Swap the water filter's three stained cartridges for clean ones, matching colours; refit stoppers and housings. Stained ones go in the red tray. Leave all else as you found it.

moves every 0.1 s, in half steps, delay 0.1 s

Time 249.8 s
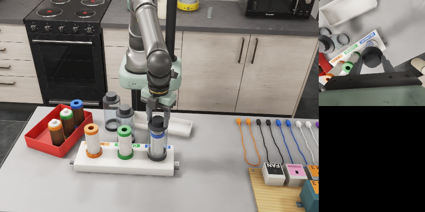C537 R501674468500600500595500470055e481597554

R500500500500392500500
R500500500500392500500
R500500500501392499500
R500500500500392500500e470510493
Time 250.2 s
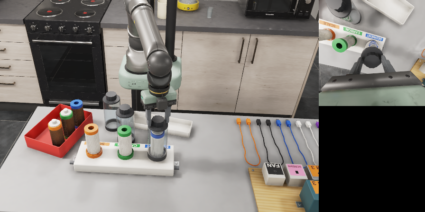C537 R501674467500600500591500541055e477598553

R500500500500392500500
R500500500500394500500
R500500500500392500500
R500502500500392500500
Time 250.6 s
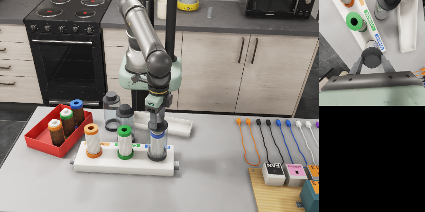C537 R501674467500600500531500595055e471600552

R500502500500392500500
R501500501500394500500
R501500501500394500500
R500500500500392500500
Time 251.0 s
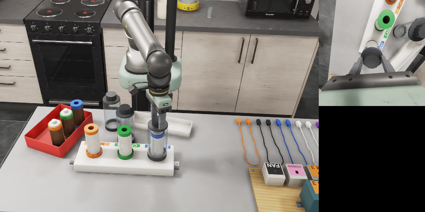C537 R501674468500600500442500581055e466602550

R499500499500392500500
R500500500500392500500
R500500500500394500500
R500500500500404500500e476518490
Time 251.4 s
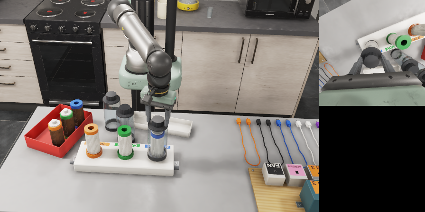C537 R501674468500600500402500521055e462605549

R500500500500420500500
R500502500500454500500
R503500500500486500500
R500500500
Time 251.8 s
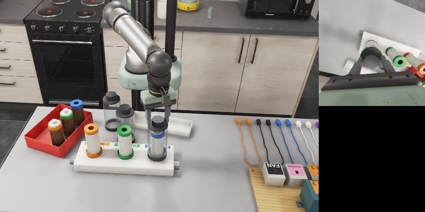C537 R501674468500600500407500465055e458607547

hold
R500500500500500500460
R500500500500500500460
R500500500500500500460
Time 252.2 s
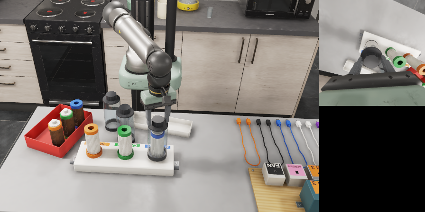C537 R501674468500600500407500464041e458607547

R500500500500500500490
R500500500500506500490
R500500500500530500490
R500500500500556500500
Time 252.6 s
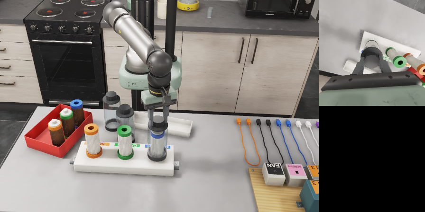C537 R501674468500600500405500468041e459607548

R500500500500582500500
R500500500500600500500
R500500500500606500500
R500500500500608500500
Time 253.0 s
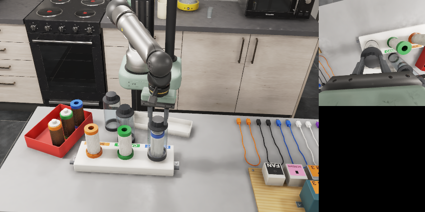C537 R501674468500600500403500524041e462605549

R500500500500608500500
R500500500500608500500
R500500500500608500500
R500500500500608500500
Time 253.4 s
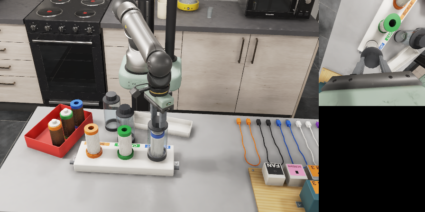C537 R501674468500600500462500592041e469601551

R500500500500608500500e516492504
R500500500500606500500
R499500499500606500500
R499500499500608500500
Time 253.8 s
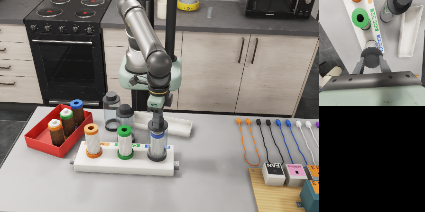C537 R501674468500600500543500591041e473599552

R499500499500608500500
R499500499500608500500
R499500499500608500500
R499500499500608500500
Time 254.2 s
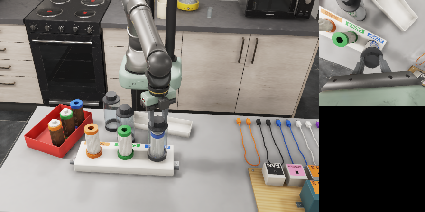C537 R501674468500600500596500529041e478598554

R499500499500608500500
R499500499500608500500
R499500499500608500500
R499500499500608500500
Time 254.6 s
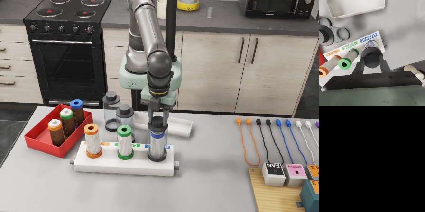C537 R501674468500600500591500458041e482597554

R499500499500608500500
R499500499500608500500
R499500499500608500500
R497500500500608500500
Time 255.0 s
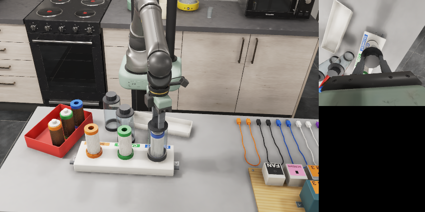C537 R501675468500600500519500402041e489597555

R497500500500606500500e514502500
R497500500500608500500
R497500500500608500500
R497500500500606500500
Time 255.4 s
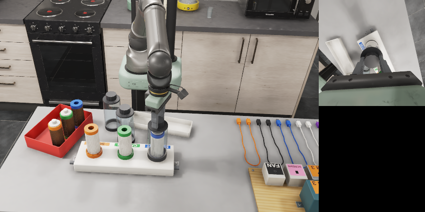C537 R501675468500600500449500414041e492597556

R497500500500596500500
R497500500500580500500
R497500500500548500500
hold
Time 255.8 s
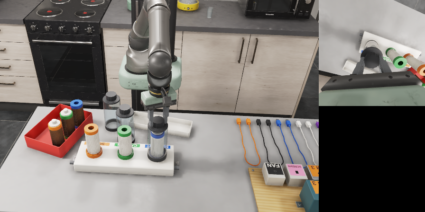C537 R501675468500600500404500474041e497598556

hold
hold
R497500500500500500514
hold
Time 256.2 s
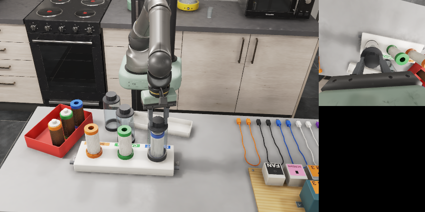C537 R501675468500600500403500477043e497598556

R497500500500498500500
hold
R503500500500484500500
R503500500500456500500
